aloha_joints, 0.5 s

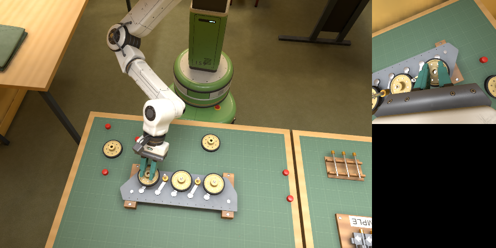R joints -112 -51 71 111 14 -69 -117, 877 -67 97, 61 -8 -79, -12 -99 0, 23. Torso joints 573. Base. Camera 1162 107 949, -50 -9 -86, -20 98 1
[-1.947, -0.892, 1.231, 1.934, 0.242, -1.211, -2.036, 0.24, 0.573, 0.000, 0.000, 0.000]

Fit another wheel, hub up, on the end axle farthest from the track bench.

[-1.945, -0.879, 1.215, 1.906, 0.223, -1.185, -2.032, 0.00, 0.573, 0.000, 0.000, 0.000]
